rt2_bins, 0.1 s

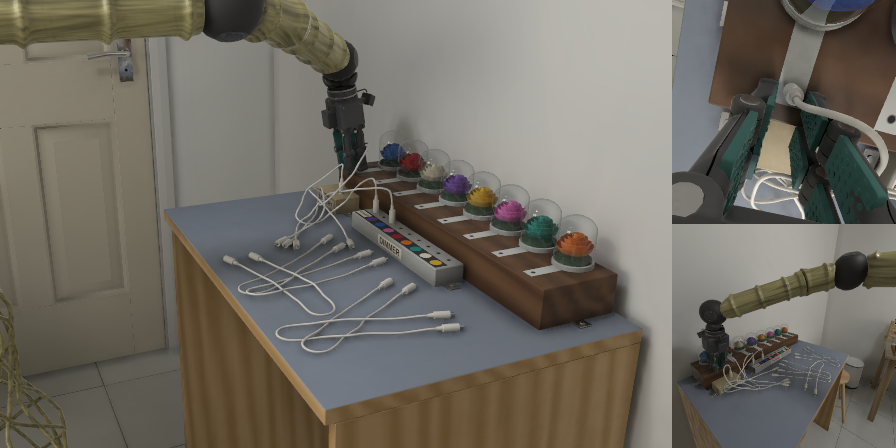R 887 240 92, 17 3 -98, 21 -98 0, 22. Base. Camera 460 -1414 591, 22 91 -35, 97 -23 1

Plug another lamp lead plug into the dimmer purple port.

0 126 128 133 128 128 128 205 128 128 128
